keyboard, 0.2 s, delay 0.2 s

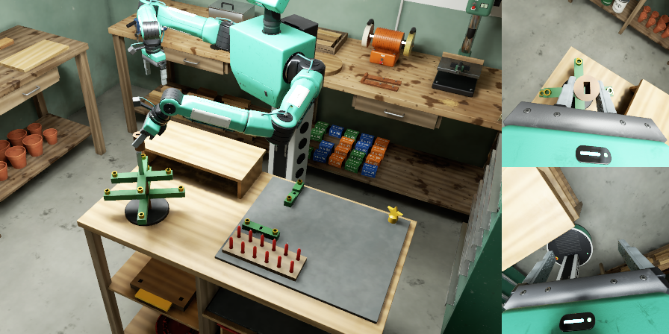R -383 1003 1869, 0 100 0, -68 0 73, 110. L -367 982 1370, -63 78 4, 6 -1 100, 34. Base. Camera 1319, 1 62 78, 100 -2 0

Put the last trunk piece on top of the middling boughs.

R> d1 L> a1 f8 x34
